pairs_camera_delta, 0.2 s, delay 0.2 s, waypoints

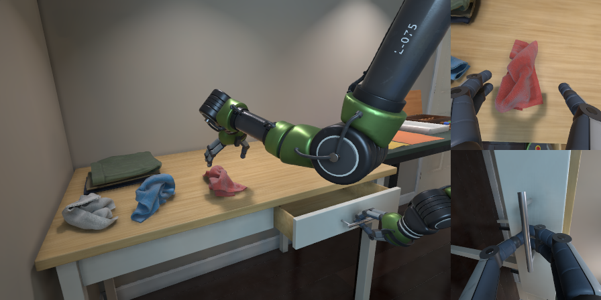R 432 229 805, -36 8 93, -16 -99 3, 0, tips 0 -3 144, 12 3 144, -12 3 144. L 3 26 853, -18 66 73, 92 -14 36, 110, tips 0 64 146, 12 -63 147, -12 -62 147. Base. Camera 1184, -5 -96 -26

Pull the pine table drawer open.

R: position x=+13 y=+6 z=-29 rotation rx=-2.8 ry=+0.5 rz=-1.3 thumb thumb_x=+0 thumb_y=+23 thumb_z=-15 index index_x=+0 index_y=-13 index_z=-8 middle middle_x=+0 middle_y=-15 middle_z=-8 | L: position x=+0 y=+0 z=-1 rotation rx=-0.1 ry=+0.0 rz=-0.3 grip=+1 thumb thumb_x=+0 thumb_y=+0 thumb_z=+0 index index_x=+0 index_y=+0 index_z=+0 middle middle_x=+0 middle_y=+0 middle_z=+0 | base forward=+0 left=+0 turn_left=+0.0
